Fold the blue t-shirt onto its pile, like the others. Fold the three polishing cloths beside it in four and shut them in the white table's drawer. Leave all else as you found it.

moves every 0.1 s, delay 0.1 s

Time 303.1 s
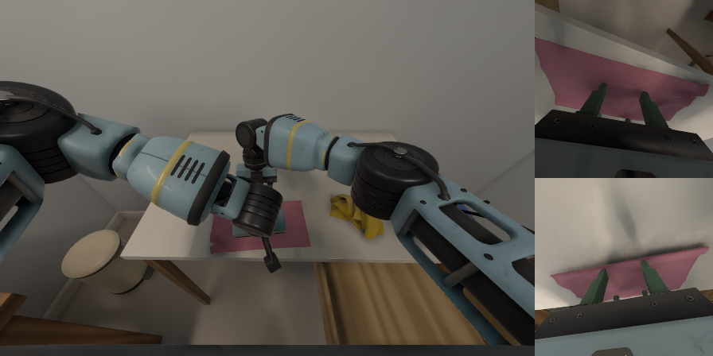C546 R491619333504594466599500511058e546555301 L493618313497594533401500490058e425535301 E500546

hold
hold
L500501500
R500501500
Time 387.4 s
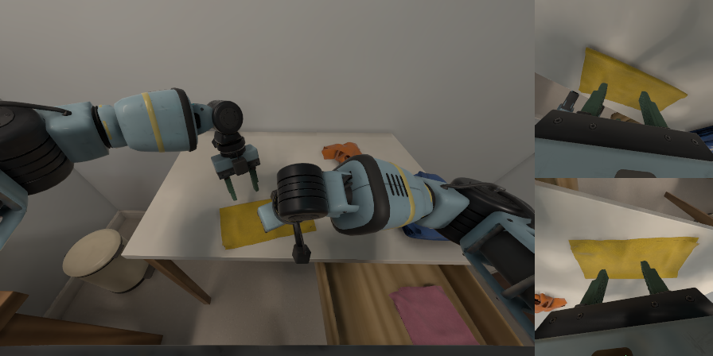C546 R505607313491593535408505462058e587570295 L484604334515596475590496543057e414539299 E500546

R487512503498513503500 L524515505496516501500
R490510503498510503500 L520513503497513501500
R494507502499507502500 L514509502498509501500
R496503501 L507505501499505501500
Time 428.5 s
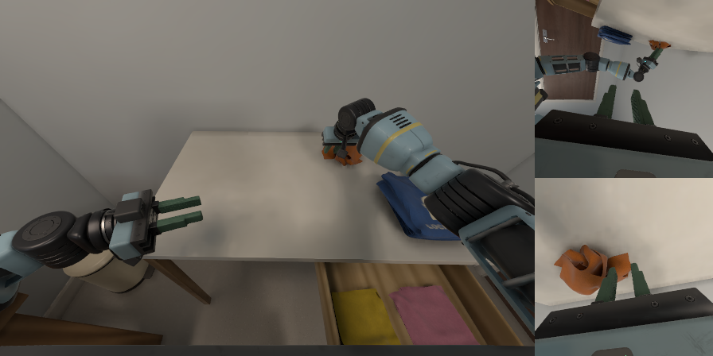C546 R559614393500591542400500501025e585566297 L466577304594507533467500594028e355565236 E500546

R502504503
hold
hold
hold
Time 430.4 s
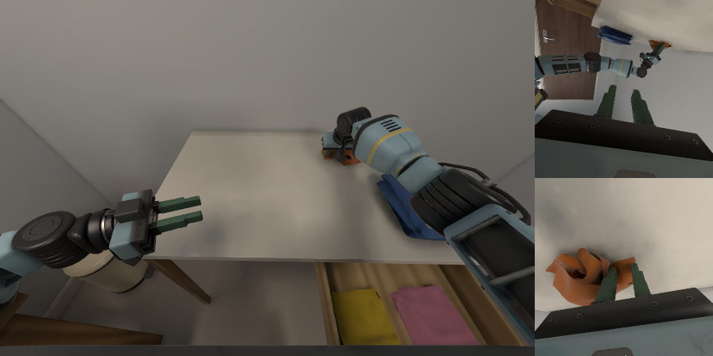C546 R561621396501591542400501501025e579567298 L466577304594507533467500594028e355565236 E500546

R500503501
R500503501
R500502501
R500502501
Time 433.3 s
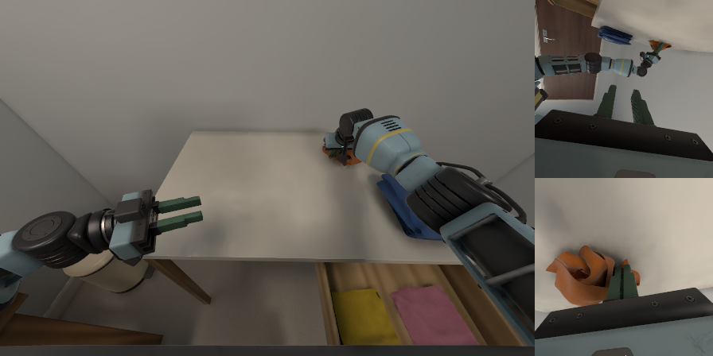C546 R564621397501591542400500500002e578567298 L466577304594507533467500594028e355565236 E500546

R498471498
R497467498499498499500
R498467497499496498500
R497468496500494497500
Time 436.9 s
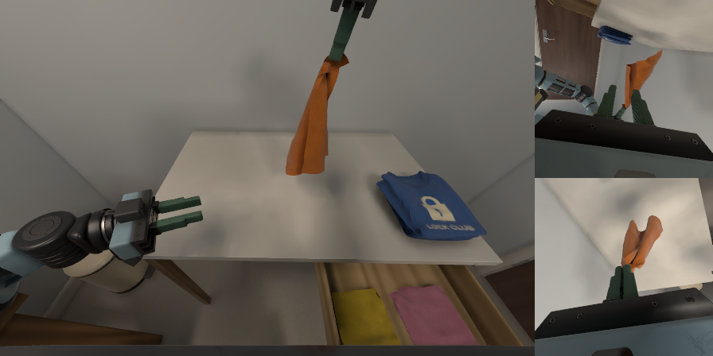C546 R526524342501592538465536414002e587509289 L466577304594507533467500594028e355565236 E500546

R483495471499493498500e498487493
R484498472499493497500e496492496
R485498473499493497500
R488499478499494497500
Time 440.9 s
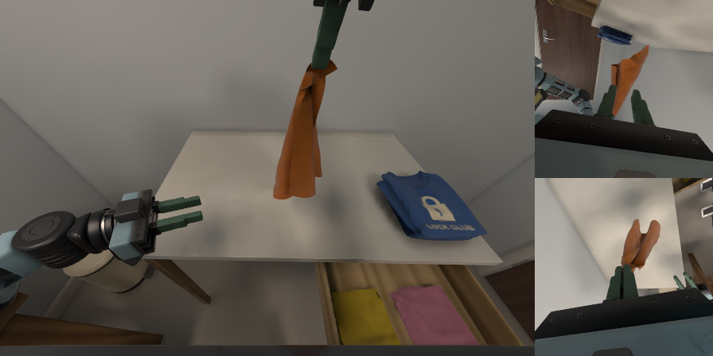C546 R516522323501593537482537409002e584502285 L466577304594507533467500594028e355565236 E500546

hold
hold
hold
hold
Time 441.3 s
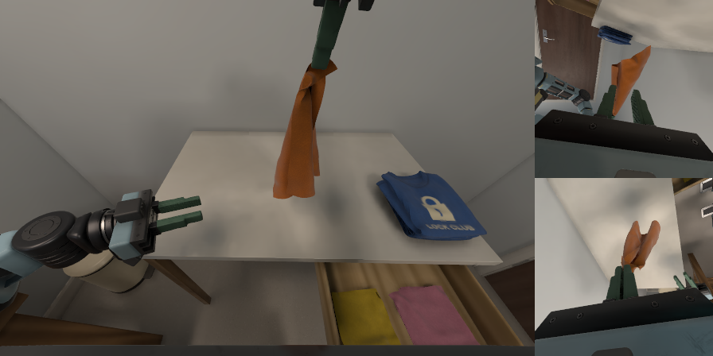C546 R516522323501593537482537409002e584502285 L466577304594507533467500594028e355565236 E500546

hold
hold
hold
hold
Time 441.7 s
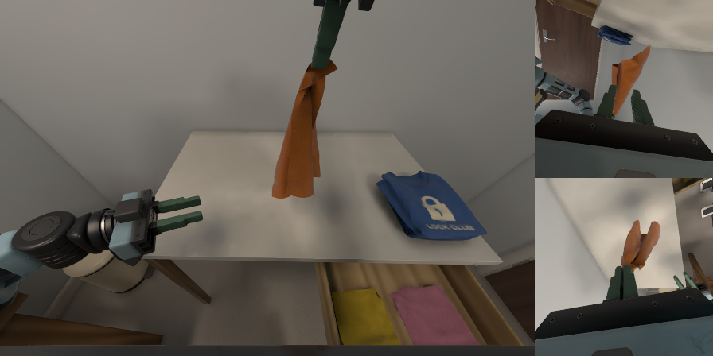C546 R516522323501593537482537409002e584502285 L466577304594507533467500594028e355565236 E500546

hold
hold
hold
hold
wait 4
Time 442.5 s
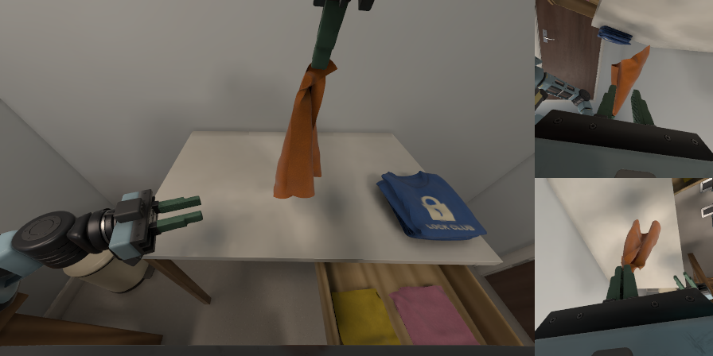C546 R516522323501593537482537409002e584502285 L466577304594507533467500594028e355565236 E500546

hold
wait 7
L505500500
L511500500
L518499501
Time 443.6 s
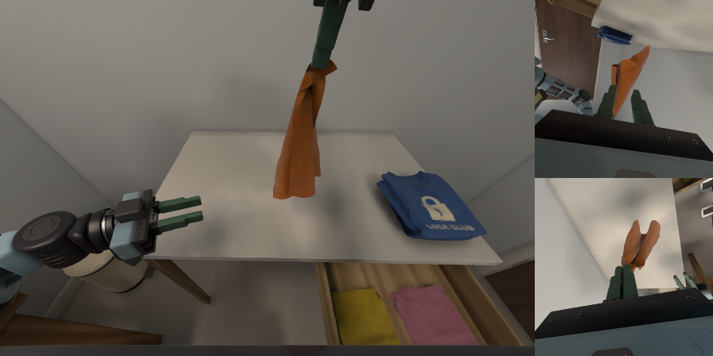C546 R516522323501593537482537409002e584502286 L467577304594507533467500594028e356565237 E500546

L523499501501501500500e508509521
L524499502500502500500e509508524
L524500502500502500503e509502526
L524499502e510495528
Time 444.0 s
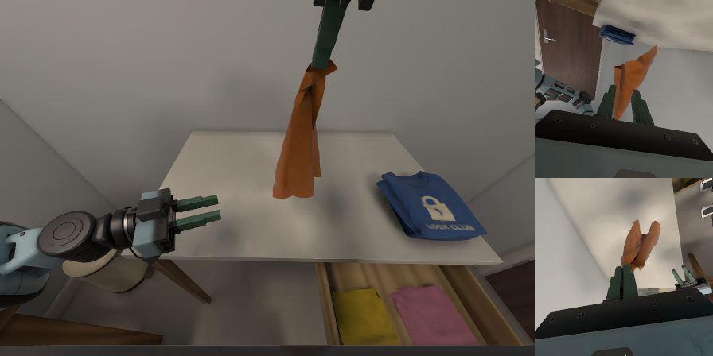C546 R516522323501593537482537409002e584502285 L476576304595507532468500595028e359569245 E500546

L524499503500501500500
L524499503
L523500504500501500500
L523500504500502501500
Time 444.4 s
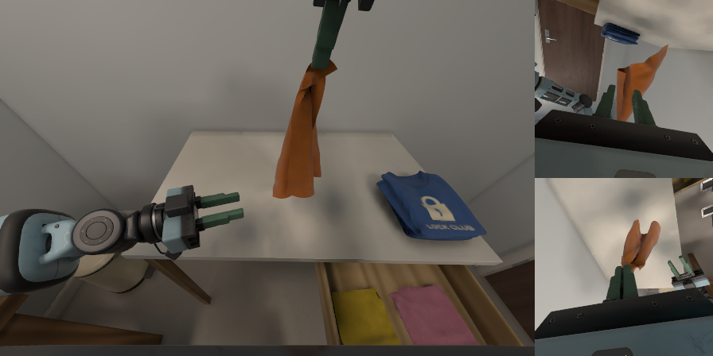C546 R516522323501593537482537409002e584502286 L487576306595506530470500595031e364566258 E500546

L523500504500502501500
L523499506500502500500
L522499506500502500500
L518499505500502500500
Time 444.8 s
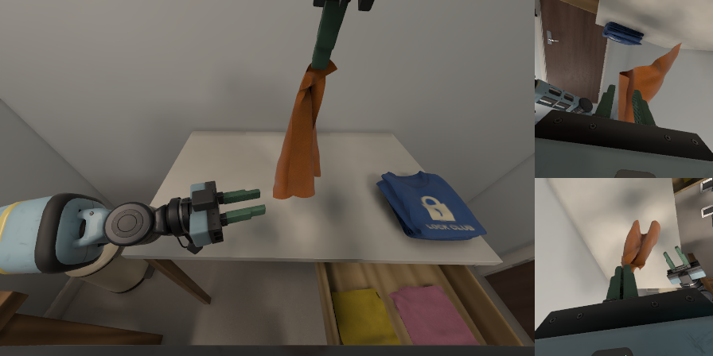C546 R516522323501593537482537409002e584502286 L497576308596507527473499596031e371562271 E500546

L513500504
L507500502
hold
hold
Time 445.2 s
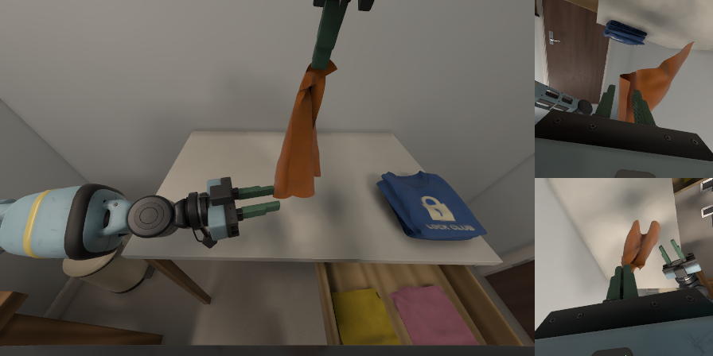C546 R516522323501593537482537409002e584502285 L503576309596507526474499597031e376561277 E500546

hold
L501500501
L504500502
L506500502
L507500502
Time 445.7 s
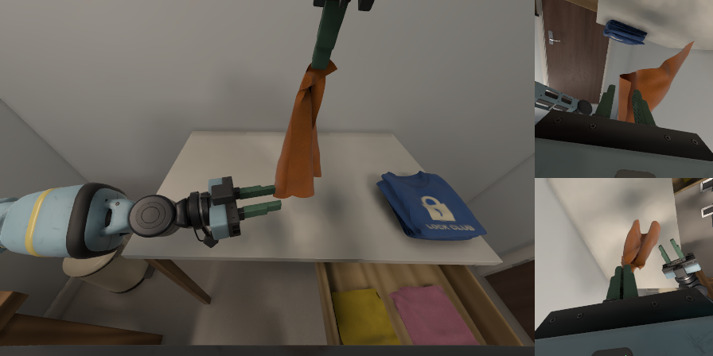C546 R516522323501593537482537409002e584502286 L504576310596507526474499597031e377560277 E500546

L508500503
L509500503499500500500
L509501502
L509501501
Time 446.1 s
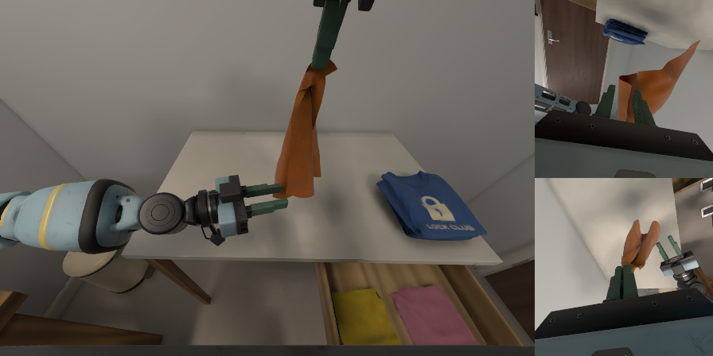C546 R516522323501593537482537409002e584502286 L508576311596507526474500597031e380559281 E500546

L508500501
L508499500
L506500499
L505501498
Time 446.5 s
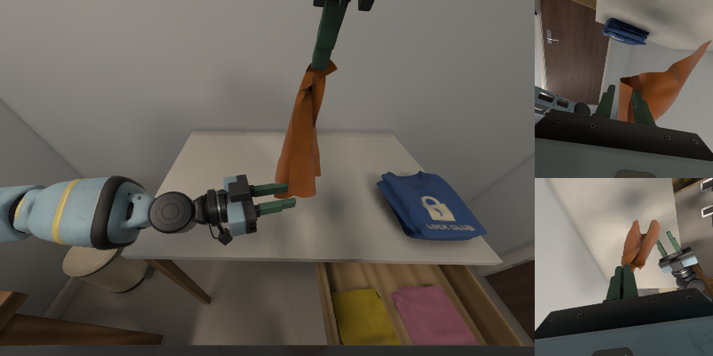C546 R516522323501593537482537409002e584502286 L511576311596507526474500597031e384558284 E500546

hold
L500499499500501500500
hold
hold
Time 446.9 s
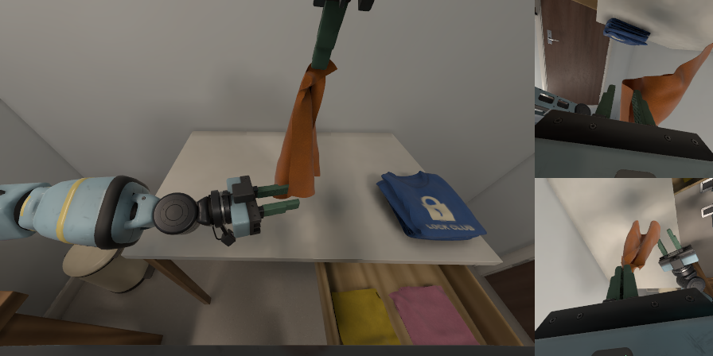C546 R516522323501593537482537409002e584502286 L513576311597507525475500597031e385558285 E500546

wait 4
L502500500
L504500500
L506500500500499500500
L507500499
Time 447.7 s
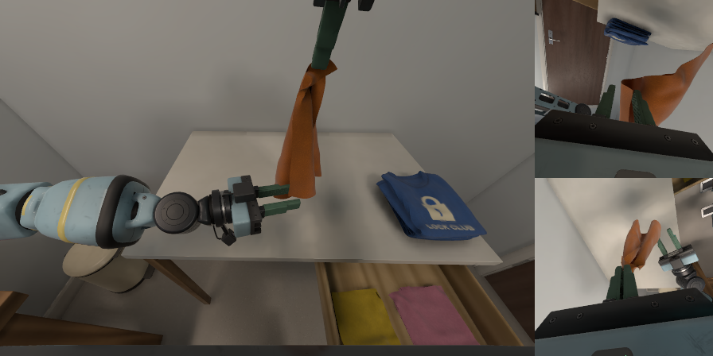C546 R516522323501593537482537409002e584502286 L513576311597507525475500597031e385557285 E500546

L507500498
L504500500501500500500
L502500500
hold
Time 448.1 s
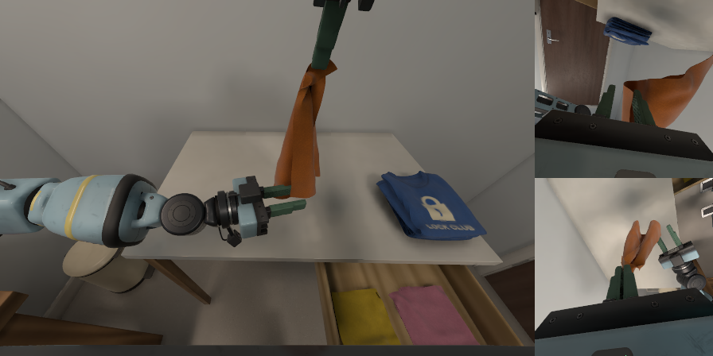C546 R516522323501593537482537409002e584502286 L516576310596507526474500597031e388556287 E500546

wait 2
L500500501500500500494
L499500503499500500479
L499500504
L499500505500500500469
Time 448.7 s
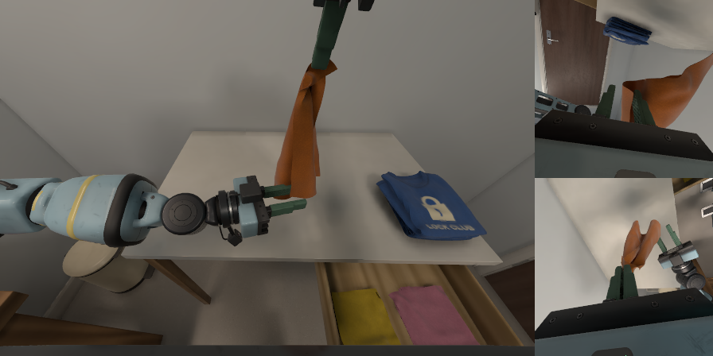C546 R516522323501593537482537409002e584502286 L516576311596507525474500597031e388556287 E500546

L499500504
L499500503
hold
hold
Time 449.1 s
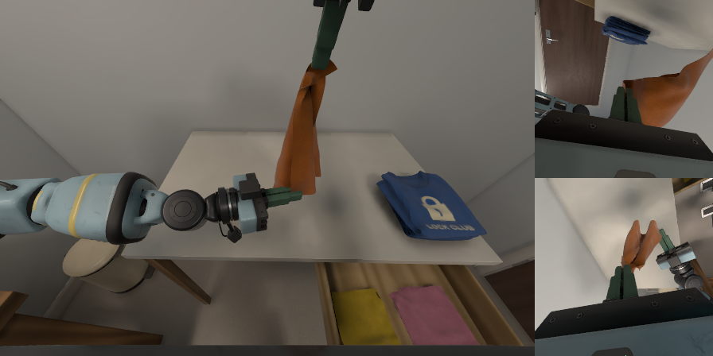C546 R516522323501593537482537409002e584502286 L516576313596507525474500597002e388557287 E500546

hold
hold
hold
hold
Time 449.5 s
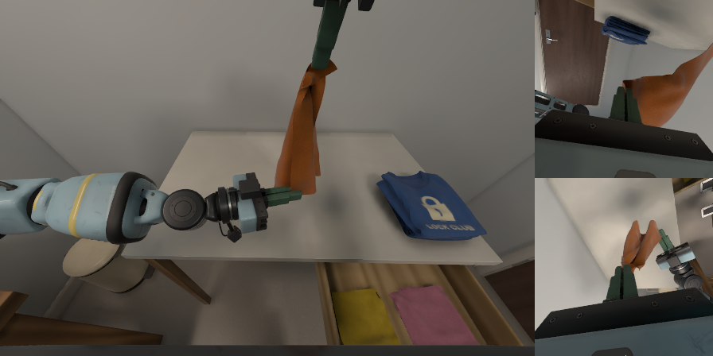C546 R516522323501593537482537409002e584502286 L516576313596507525474500597002e388557287 E500546

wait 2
R500501500499499501500 L493500500499500502500
R500502499 L485499500499500503500
R500505498499498501500 L476497500499499504500
R500507497498497501500 L471495500499499506500
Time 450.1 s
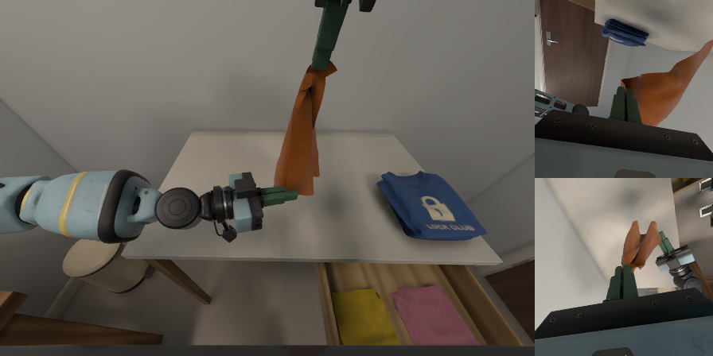C546 R516522323500593536482536408002e584503286 L512576313596510525474500597002e385554285 E500546

R500509497498498502500 L470494500499500507500
R500509498498498502500 L473494501498501508500
R501508498498498501500 L477494501498502510500
R502507498498498501500 L481493501498503512500
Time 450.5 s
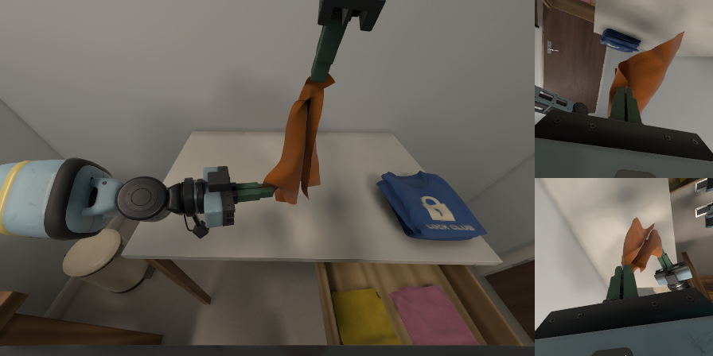C546 R516526322496594534485533407002e587506287 L500573313595520526474500597002e376543278 E500546

R502508497497497502500 L482491501498503514500
R501509497497497502500 L481489502498503514500e499461486
R501510497497498502500 L481488502498503514500e497474486
R501510497498498502500 L481488502498503514500e497483488
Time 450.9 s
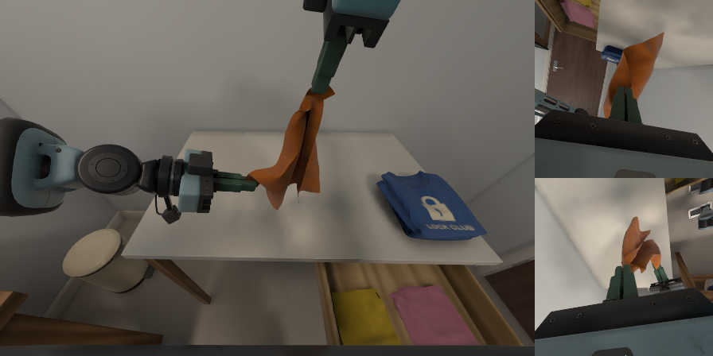C546 R516529321493595530488529405002e589509288 L491569313590538521478498598002e374526272 E500546

R502510497498498501500 L482487502498503513500e498487490
R503510497497498501500 L483486502498503513500e499489492
R502509497497498502500 L484486502498503514500e501489495
R502510497497498502500 L486487502499503514500e503492499
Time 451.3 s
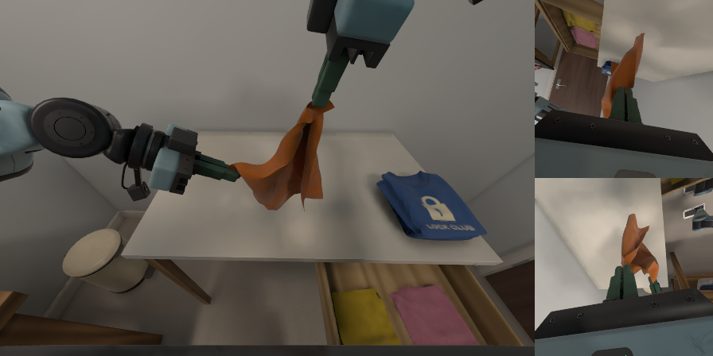C546 R517534319490596526490525404002e592512288 L483563314581557516483497598002e373519267 E500546

R501509497498498502500 L488488501500503514500e504493501
R501508497498498502500 L488489501500502514500e505491501
R502508497498498501500 L489489501501502514500e507491503
R502508497498498501500 L490489501501502513500e508492504
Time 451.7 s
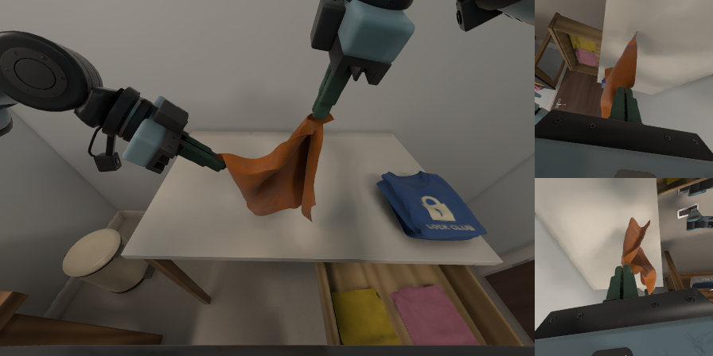C546 R518538318486597522492521403002e595515288 L477558314567573513487494599002e375515266 E500546

R501509497498498502500 L490489501501502513500e509492505
R501509497498498502500 L490488501502502514500e510493507
R502509497498498502500 L491488501502502514500e511493508
R502509497498498502500 L492489501501502514500e513493509
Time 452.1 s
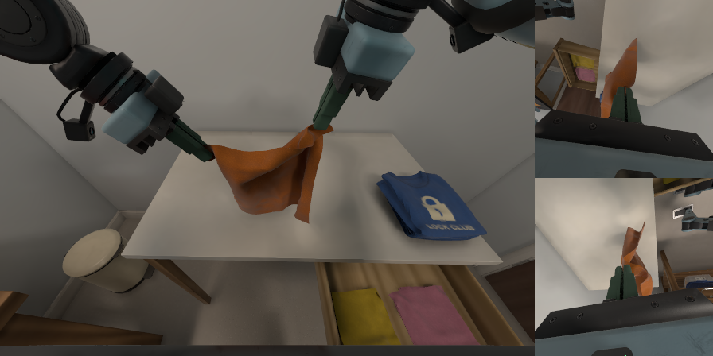C546 R519542317483597519495518402002e597518289 L472552315551585513491490599002e378512268 E500546

R501509497498498501500 L492488502501502514500e514493509
R501508497498498501500 L492488502501502513500e514494509
R501507498498499501500 L494490501501502511500e511495508
R501505499498499501500 L496493500501501508500e509496506
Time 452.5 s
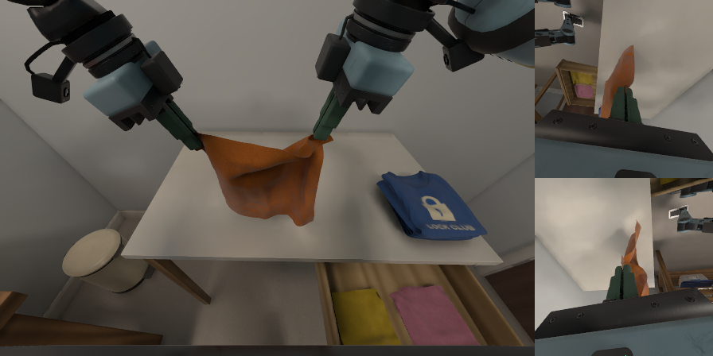C546 R519545315480597515497515401002e599521289 L468547315532594513497487599002e384509272 E500546

L498496500500501504500
R500501500
hold
hold
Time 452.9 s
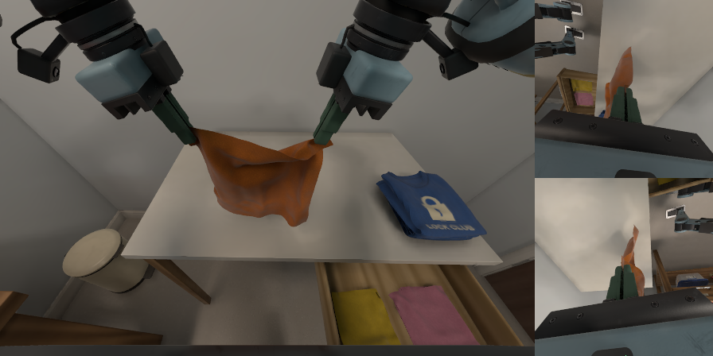C546 R519547315479597513498513401002e600523289 L467545315526596513499487599002e386508274 E500546

hold
hold
hold
hold
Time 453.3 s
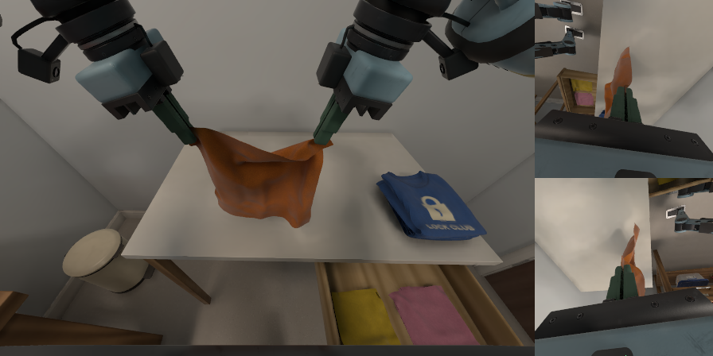C546 R519547315479597513498513401002e600523289 L467545315526596513499487599002e386508274 E500546

hold
hold
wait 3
R501500499 L499500500
R502500499500500501500 L498501499e497505501
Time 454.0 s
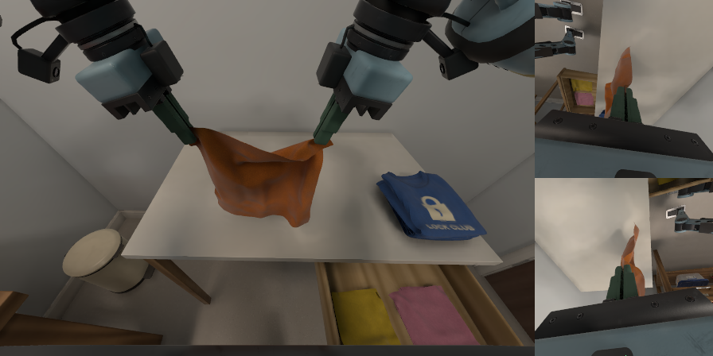C546 R519547315479597513498513401002e600523289 L467545315526596513499487599002e386508274 E500546

R502500498 L496501498e496508502
R502500498 L495501498e496507501
R503500498501500501500 L495500498e495506499
R503500498 L495500498
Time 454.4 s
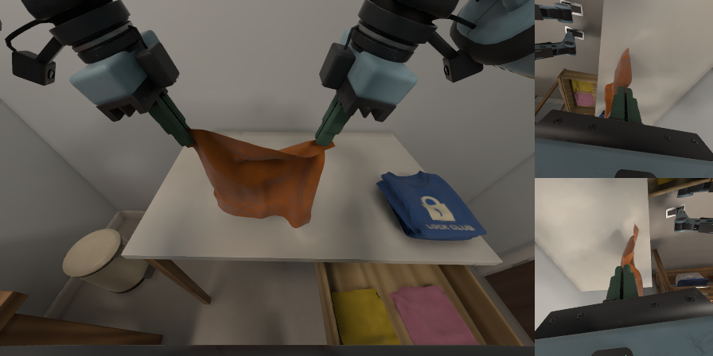C546 R520547314478597513498513401002e601523288 L466545315526596513499487599002e384511274 E500546

R503500498500500501500 L495500498
R503500497 L495500498501500500500
R503501497500500501500 L495500498
R503500498 L495500498
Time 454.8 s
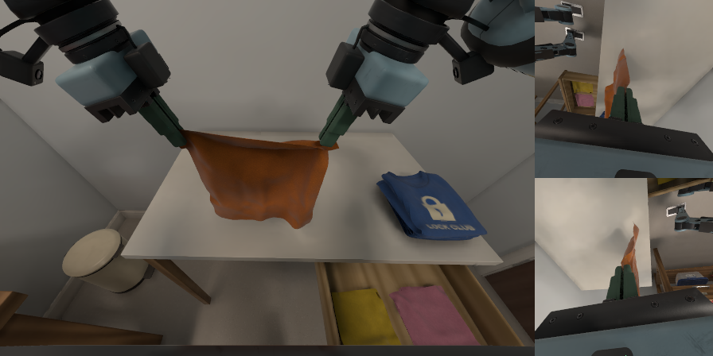C546 R522547313477596514498514401002e603524287 L463545314526596514499486599002e382512273 E500546

R503500499 L496500498
R502500499 L497500499
L498500499
R500500500 L500500500
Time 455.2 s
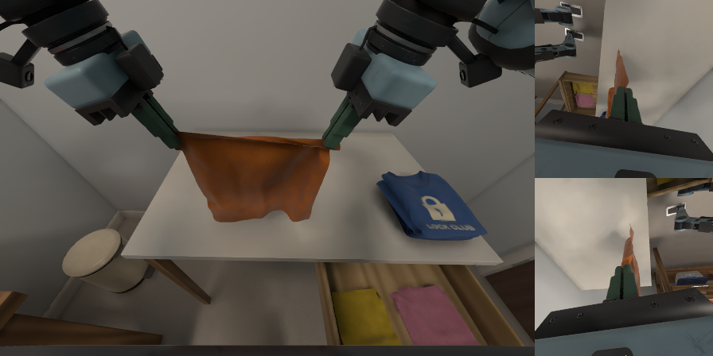C546 R523547313476596514497514401002e605524286 L462545313526596514499486599002e381513272 E500546

L501500501
hold
hold
hold
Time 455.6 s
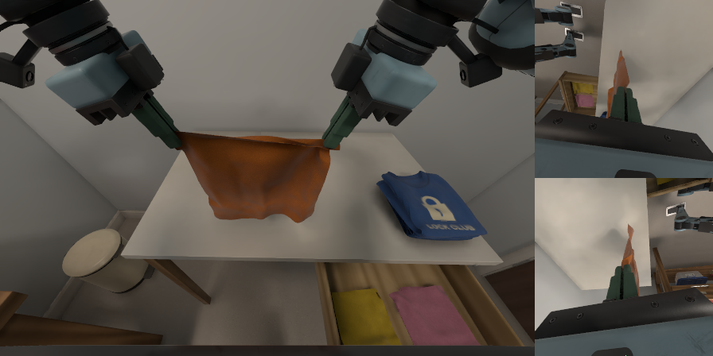C546 R523547313476596514497514401002e605524287 L462545313526596514499486599002e381513272 E500546

hold
hold
hold
hold
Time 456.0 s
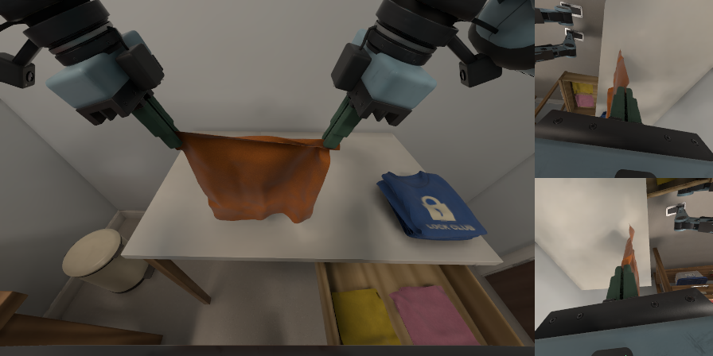C546 R523547313476596514497514401002e605524287 L462545313526596514499486599002e381513272 E500546

hold
hold
hold
hold
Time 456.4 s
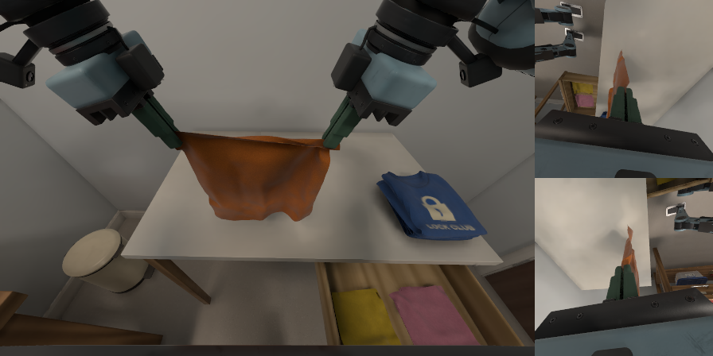C546 R523547313476596514497514401002e605524287 L462545313526596514499486599002e381513272 E500546

hold
hold
hold
hold
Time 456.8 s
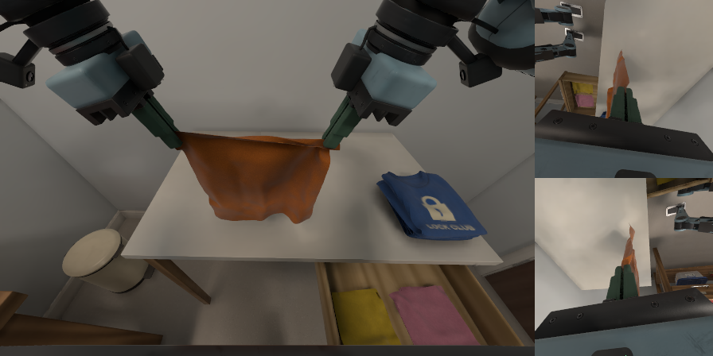C546 R523547313476596514497514401002e605524287 L462545313526596514499486599002e381513272 E500546

hold
hold
hold
hold
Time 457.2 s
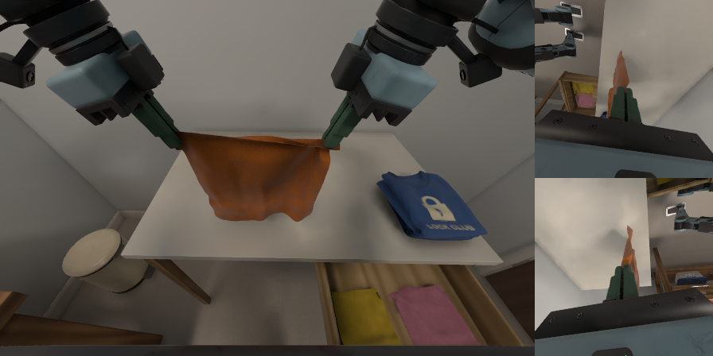C546 R523547313476596514497514401002e605524287 L462545313526596514499486599002e381513272 E500546

R500500494 L500499494
R500501487 L500498487499500500500e496505499
R499501480499500500500 L500497479e494508499
R499502475498500500500 L500498474498500500500e492504495
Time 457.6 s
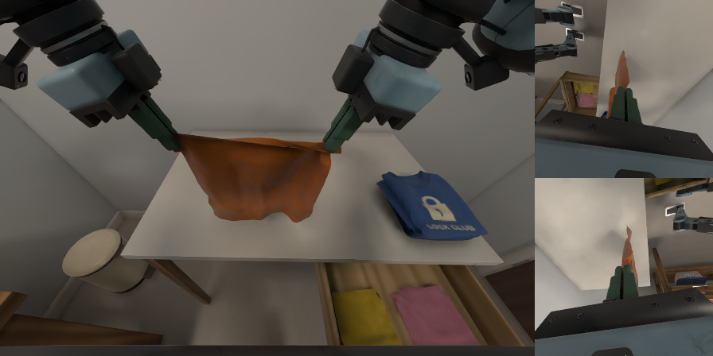C546 R522547310476596514497514401002e605524286 L462545310526596514499486599002e380513272 E500546

R499503472498500500500 L500498472
R500504472498499500500 L500499472498501500500
R500508474498499500500 L500504473497501500500
R500514477497500500500 L500509476497500500500
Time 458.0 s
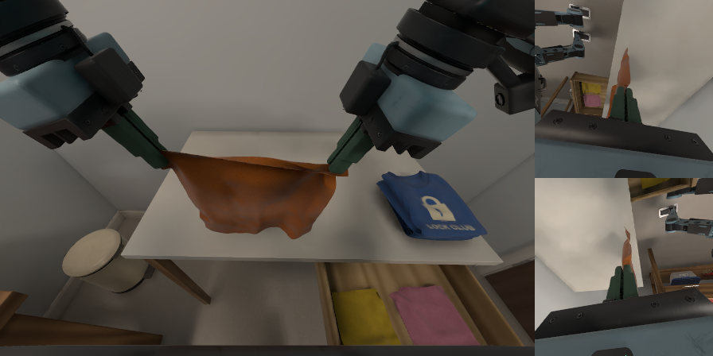C546 R522548298476596512498512401002e607523285 L462544299526596512499488599002e378514269 E500546

R500519482497500500500 L500516481497500500500
R500522487497499500500 L500523487497501500500e493507497
R500525493 L500527493497501500500
R500527499498500500500 L500527498
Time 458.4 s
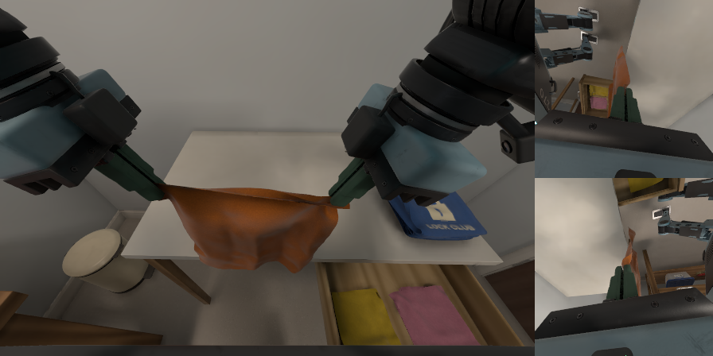C546 R522556290476597508498508400002e609527285 L462551290526596507500493600002e375516268 E500546

R500528502497500500500e502513501 L500527501498500500500
R500528504 L500527503498500500500
R501526506498499500500 L500527506498500500500
R501525508497499500500 L499525509497501500500
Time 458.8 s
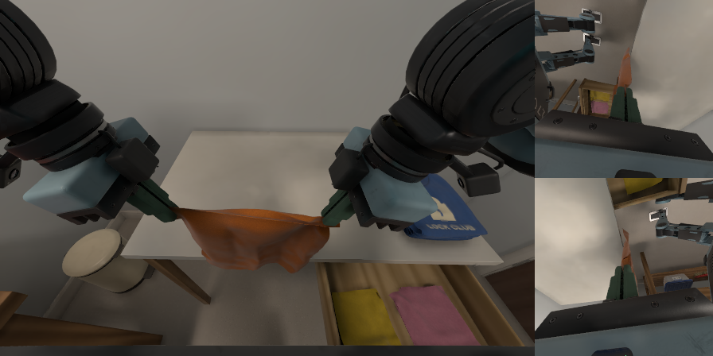C546 R522568290476597505499505400002e610533285 L462563290526596504500496600002e374522269 E500546

R500522514497500499500 L500522514497501500500e501508506
R500519518498500499500 L500519518498500500500
R500516520498500500500 L500517521498500500500
R501515521498500500500 L500516522498500500500
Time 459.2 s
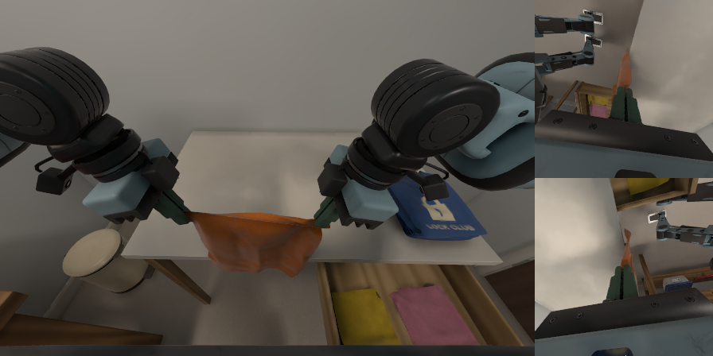C546 R522578296476597501500500400002e610540286 L462574296526597500501500600002e375526272 E500546

R501515522498500500500 L500515523498500500500
R500514522498500500500 L500515523
R500514521498500500500 L500516523499500500500
R501514521 L500515522498500500500
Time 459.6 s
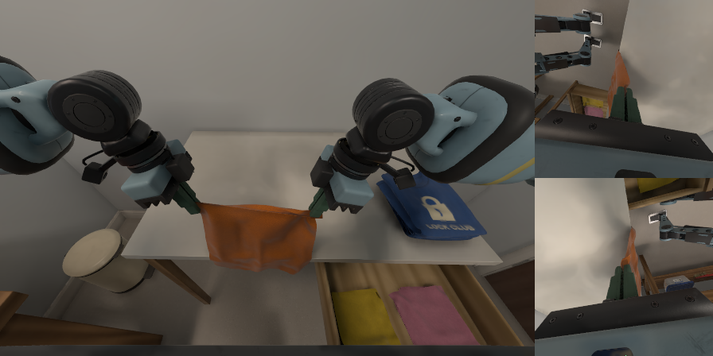C546 R522585305476597497500497400002e609545287 L462581306526596497501503600002e377531277 E500546

R501514522499500500500e495505503 L500515522e509505508
R500514523e494504504 L500515523499501500500
R500513523499500500500 L500514524499501500500
R501513522 L500514524499500500500
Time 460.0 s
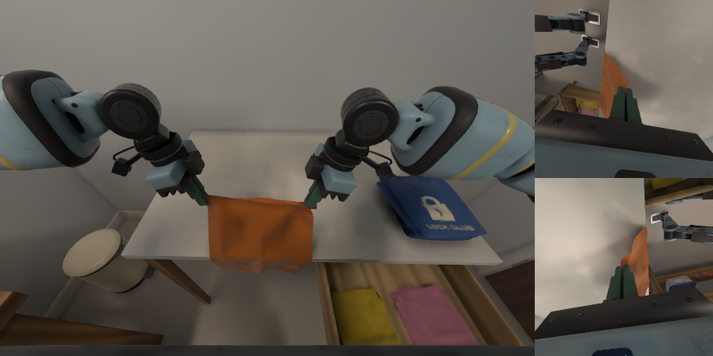C546 R522591315476597495500495400002e607548289 L462588316526596494502506600002e381534281 E500546

R501512523499500500500 L500514524499500500500
R500512523499500500500 L500514523499500500500
R500512523499499500500 L500513524499500500500
R501512524499500500500 L500513524499500500500e512505509
